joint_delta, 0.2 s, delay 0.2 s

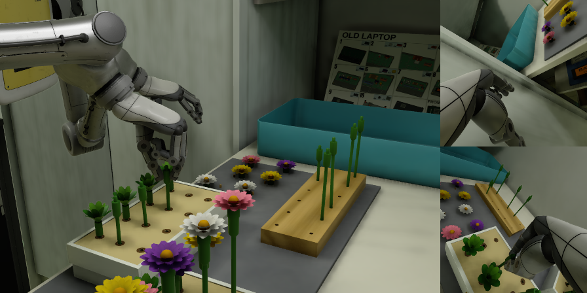R joints 45 82 -45 125 -121 61 -129, 523 -278 137, 3 2 -100, 98 17 4, 0, tips 17 40 135, 17 64 136, 7 48 72, -11 45 63. L joints -1 7 -45 139 -51 -110 26, 396 206 72, 11 37 -92, -95 -24 -21, 104, tips 9 10 133, 25 -112 135, 6 -113 135, -11 -113 131. Torso joints 713. Base. Camera 769 -1013 459, -19 92 -34, 98 20 -1

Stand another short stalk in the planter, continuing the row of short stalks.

R498498499499496499501501t500500499i500501500m500500501r500500500 B500500500
